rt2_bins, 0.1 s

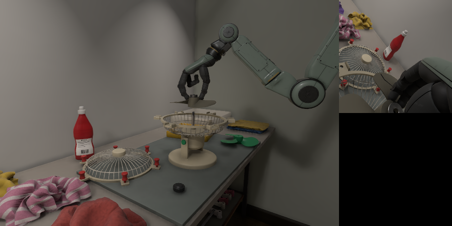R 629 2 274, 0 0 -100, 99 13 0, 38, tips 20 28 149, 31 84 149, 8 84 150, -13 52 67. Base. Camera 482 812 347, 29 -94 -17, -96 -29 0

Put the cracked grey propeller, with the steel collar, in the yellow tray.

0 132 111 129 128 127 125 205 128 128 128 128 128 128 128 128 128 128 128 128 128 128 128
